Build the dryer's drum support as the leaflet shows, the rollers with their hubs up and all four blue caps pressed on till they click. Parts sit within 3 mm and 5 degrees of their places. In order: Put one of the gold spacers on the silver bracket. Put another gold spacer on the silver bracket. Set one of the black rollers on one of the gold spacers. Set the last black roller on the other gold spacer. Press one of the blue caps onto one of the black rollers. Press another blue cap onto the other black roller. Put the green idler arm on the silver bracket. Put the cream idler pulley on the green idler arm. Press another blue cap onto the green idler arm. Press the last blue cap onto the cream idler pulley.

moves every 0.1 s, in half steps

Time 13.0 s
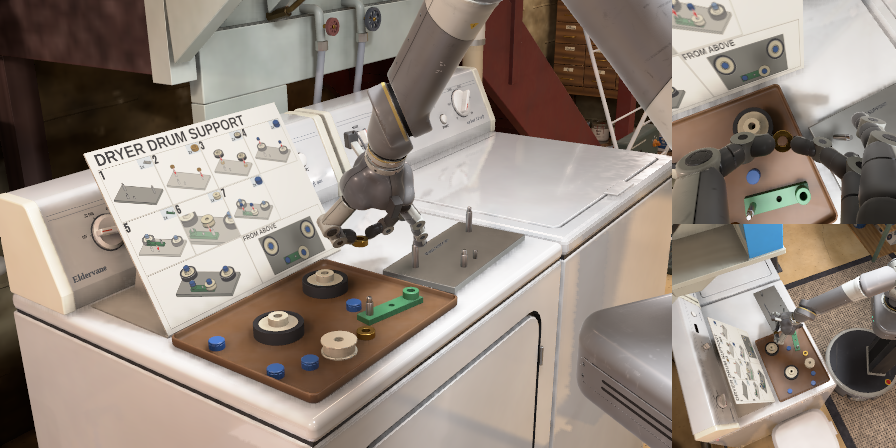C520 R511622564481586548591497541018t500477658i530596676m500518660r470599675e555501461

R584496557500524500500t500504498i500499501m500494497
R581498554500524500500m500495497r500498501
R577504550501524498500i500502499
R562514539501520498500r500501499
R540522528500516500500
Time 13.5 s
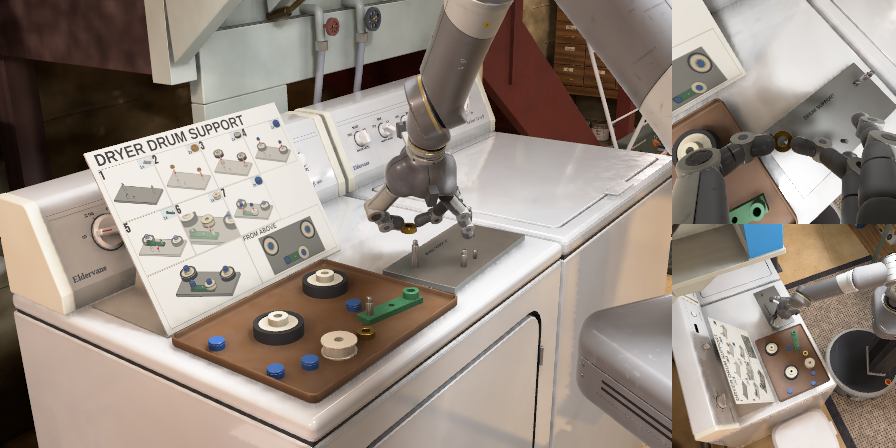C520 R531624577491586551598498521018t500477658i530597676m500518660r470596676e555503467

R520516515500510500500
hold
R501502498t500503498
Rr500501500
hold
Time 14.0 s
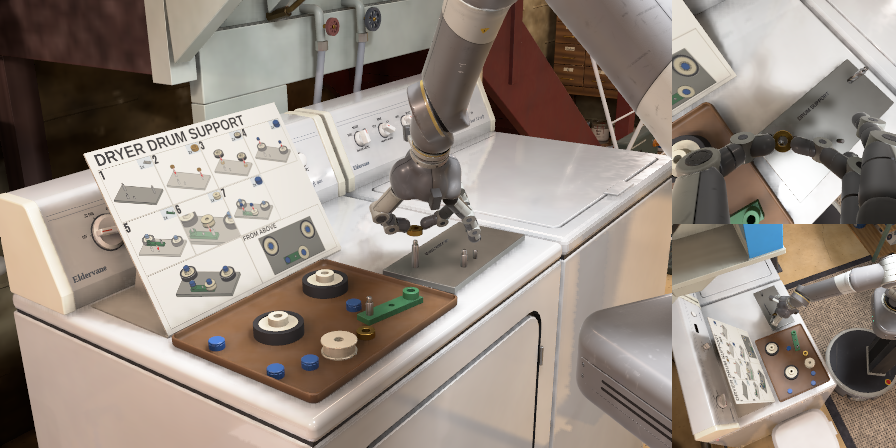C520 R532625578493586551598498518018t500477658i530597675m500518660r470597675e554504468

hold
Ri500508496r500508496
hold
Ri500508496r500508496
Ri500507496r500507495
